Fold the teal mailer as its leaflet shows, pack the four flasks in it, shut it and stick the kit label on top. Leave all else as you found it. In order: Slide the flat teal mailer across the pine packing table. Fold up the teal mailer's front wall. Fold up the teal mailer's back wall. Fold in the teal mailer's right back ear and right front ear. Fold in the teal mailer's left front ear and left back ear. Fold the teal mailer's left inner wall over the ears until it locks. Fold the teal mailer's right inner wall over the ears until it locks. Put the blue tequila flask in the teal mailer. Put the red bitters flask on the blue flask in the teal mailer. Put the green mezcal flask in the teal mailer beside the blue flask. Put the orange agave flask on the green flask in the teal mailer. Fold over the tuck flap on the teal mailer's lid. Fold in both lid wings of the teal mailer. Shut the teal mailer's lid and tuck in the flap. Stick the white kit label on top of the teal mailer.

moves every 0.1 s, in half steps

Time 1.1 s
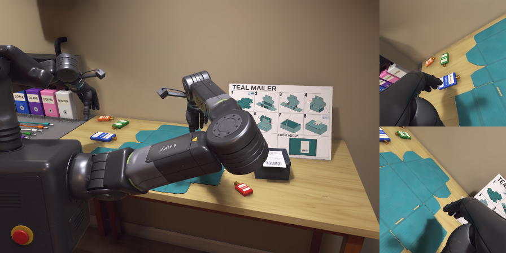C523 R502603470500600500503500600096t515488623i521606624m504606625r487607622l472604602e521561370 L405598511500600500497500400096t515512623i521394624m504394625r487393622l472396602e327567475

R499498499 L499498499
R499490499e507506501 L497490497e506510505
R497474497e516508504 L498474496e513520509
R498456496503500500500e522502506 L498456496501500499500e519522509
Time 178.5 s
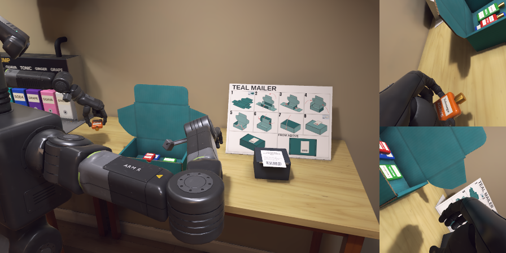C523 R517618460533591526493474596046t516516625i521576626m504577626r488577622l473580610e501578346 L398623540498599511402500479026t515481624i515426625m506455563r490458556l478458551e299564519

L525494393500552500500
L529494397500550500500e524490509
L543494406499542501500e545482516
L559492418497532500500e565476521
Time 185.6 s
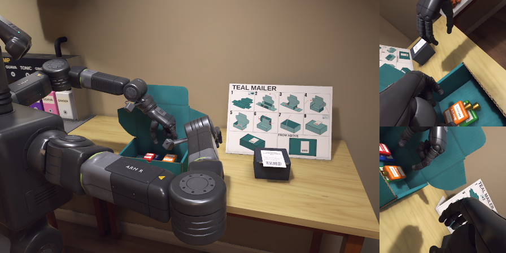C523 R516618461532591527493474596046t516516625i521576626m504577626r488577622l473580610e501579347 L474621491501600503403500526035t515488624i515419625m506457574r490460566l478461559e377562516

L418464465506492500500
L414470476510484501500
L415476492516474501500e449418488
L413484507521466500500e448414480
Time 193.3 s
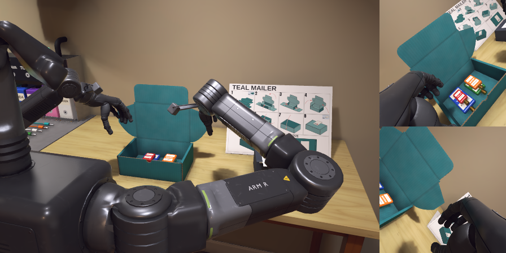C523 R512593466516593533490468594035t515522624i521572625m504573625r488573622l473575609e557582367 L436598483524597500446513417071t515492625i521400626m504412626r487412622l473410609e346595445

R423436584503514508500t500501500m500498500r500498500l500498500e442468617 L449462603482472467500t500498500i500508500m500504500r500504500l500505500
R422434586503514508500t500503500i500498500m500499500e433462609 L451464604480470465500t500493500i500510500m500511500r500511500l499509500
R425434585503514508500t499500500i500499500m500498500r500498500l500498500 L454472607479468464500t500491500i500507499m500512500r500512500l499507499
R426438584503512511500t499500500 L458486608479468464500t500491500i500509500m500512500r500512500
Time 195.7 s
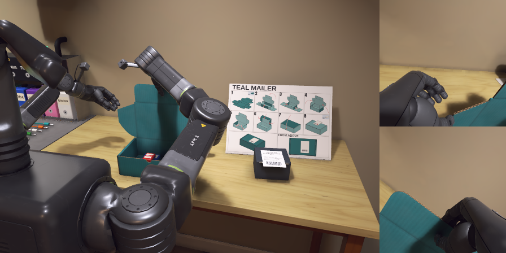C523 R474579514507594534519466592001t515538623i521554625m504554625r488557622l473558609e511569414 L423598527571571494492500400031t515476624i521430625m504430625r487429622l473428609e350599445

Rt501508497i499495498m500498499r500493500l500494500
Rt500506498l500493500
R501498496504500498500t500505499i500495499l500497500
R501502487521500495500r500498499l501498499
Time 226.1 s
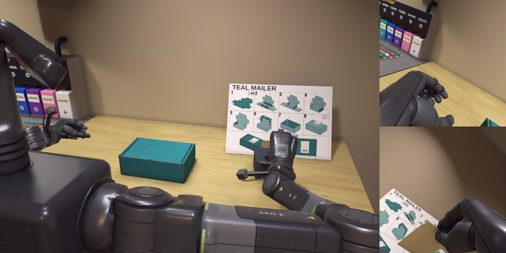C523 R565605457526537589510407536000t515542624i521552626m505552625r488547620l473549609e562587332 L404611494569551551550517415030t515476625i521430626m504430626r488430622l472427609e315612416

R377486539500506500500 L622488527488530549500t500494499i500503499m500502499r500504500l500504500
R381484541500506500500 L622490527489532550500t500497500i500503500m500503500r500502500l500502500
R380486536500504500500 L619488524489532550500t500497499i500502499m500502499r500503500l500503500e616460590
R376488535500504500500 L618488522489532550500t501493498i499505499m500503499r500504500l500504500e621448581
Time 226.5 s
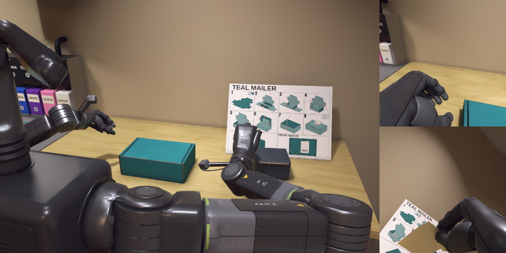C523 R544603464529537588511407535000t515542624i521552626m505552625r488547620l473549609e562590347 L426610499559574534526522406023t515471624i521434625m504433625r488433622l472431609e338609437

R378492535500506500500 L617488520489530550500t500497500i500503500m500504500l500504500e628442568
R377494537 L618488522489530550500t500497500i500501500m500501500r500503500l500504500e638436556
R378492535500504500500e457522612 L618488522489530550500t499503502i500499501e645430540
R380488534501504499500e447520614 L618490522491530549500t500501500i500501500m500501500
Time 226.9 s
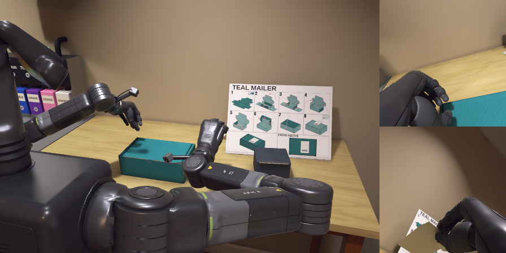C523 R516602473532538587513407535000t515542624i521552626m505552625r488547620l473549609e555596369 L453609504530594514494517402016t515468624i521437625m504436625r488438622l472436609e366595449

R391484530501504499500e441518603 L607492519492528544500t500493498i500505499m500503500r500501500
R399484527500504500500e439516590 L596494517492524539500t500498500i500501500m500499501
R399484527500504500500e430516588 L576492512494520530500t500493498i500503499m500500499
R391490530500504500500e416516591 L538496505t500503501i500499501m500501500
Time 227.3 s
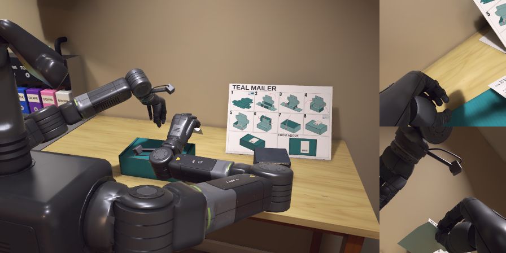C523 R497599478534537586514407535000t515542624i521552626m505552625r488547620l473549609e543599389 L471608507505600505474506404012t515465623i521439625m504437625r488438622l472437609e395582447

R385506533500504500500e408520586 L506500503500502503500t500496498i500503499m500503499
R385534533500504500500e403532574 Lt501492497i500505498m500504499
R410546524e420534549 Lt500503501i500499500m500500501
R455528510 Lm500499501
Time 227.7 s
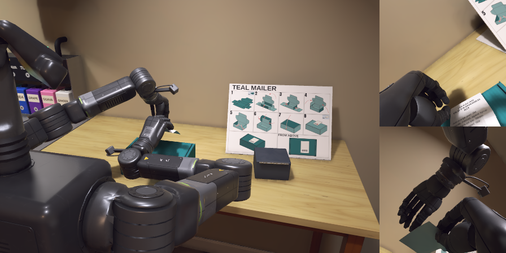C523 R473605486537538585515407535000t515542624i521552626m505552625r488547620l473549609e524605404 L473608508502600504472505404003t516460622i521443623m504440624r488439622l472437609e397581447

Lt499508503i500496502
R503498497500500500500
L500498497
hold
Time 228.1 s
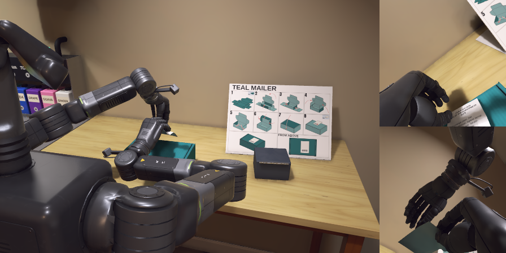C523 R472606486538537585515407534000t515542624i521552626m505552625r488547620l473549609e523605405 L474608507502600505472505404014t515468624i521439625m504439625r488439622l472437609e397581447

R497498497
L496498499
L494498497
hold
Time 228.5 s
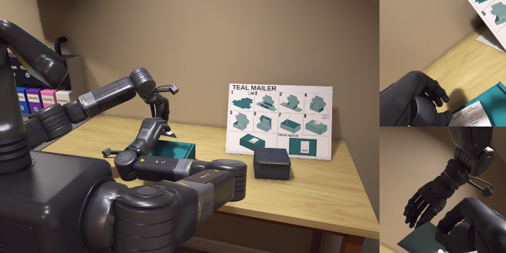C523 R472606486537537585515407534000t515542624i521552626m505552625r488547620l473549609e523605404 L473608508502600505472505404014t515468625i521439625m504439625r488439622l472437609e396581447

hold
Rt503517493m500492496
hold
R499500499
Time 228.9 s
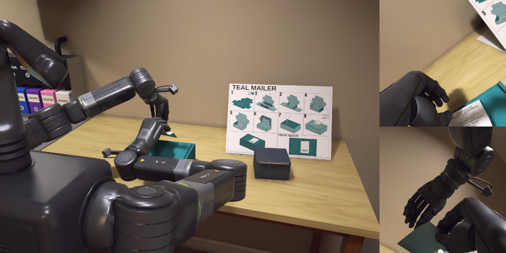C523 R472606486537537585515407534000t515542624i521552626m505552625r488547620l473549609e523605404 L473608508502600504472505404014t515468625i521439625m504439625r488439622l472437609e396582447

R500514497
R498534496
R498542493
R497536489 L500500497
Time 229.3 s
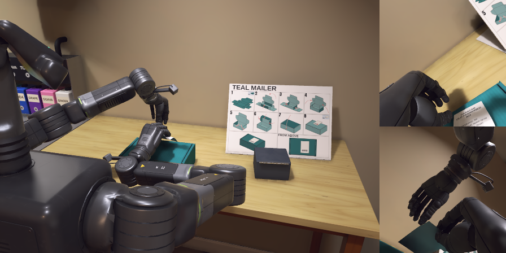C523 R472612485537537585515407534000t515542624i521552626m504552625r488547620l473549609e522609403 L473608508502600504472505404014t515468625i521439625m504439625r488439622l472437609e396582447

R495530485e498514496 L506522484501500501500
R494528483e497510497 L514550470
R494528483 L517562467
R495526487 L513556474
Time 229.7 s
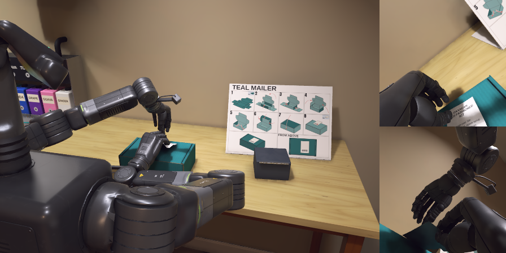C523 R471617483537537585515407534000t515542624i521552626m504552625r488547620l473549609e522612402 L475615504501600505472505404014t515468625i521439625m504439625r488439622l472437609e396587447

R495528487 L506546481500498500500
R495528487 L501536490
R497518492 L497530494500500500500
R498506496 L496528496
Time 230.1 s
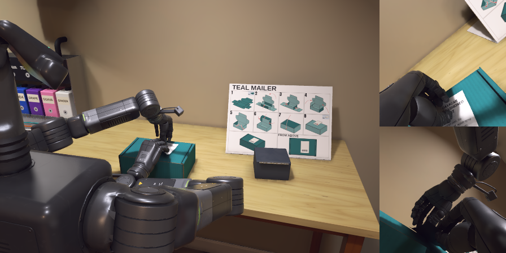C523 R470624481537537585515407534000t515542624i521552626m504552625r488548620l473549609e521615401 L476625501501600505473505404014t515468625i521439625m504439625r488439622l472437609e395592447

L496520496
Rt502515494i499488495m500493497
R500498500t501506498i500495498m500497499 L499510499
R500498503t500499500i500501500m500500499r500501500
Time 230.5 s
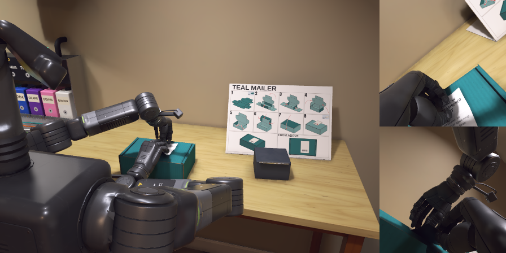C523 R470624480537537585515407534000t515542624i521552626m504553626r488548620l473549609e521615401 L476627500502600505472506404012t515466624i521439625m504439625r488439622l472437609e395593446

R502494504499500501500m500501500l500501500 Lt500503501
R502492507496500502500m500500499
R503490508487500505500i500501500m500501500r500501500
R503488508481500509500t500498500i500503500m500503500r500503500l500503500e509482502 Lt501504501
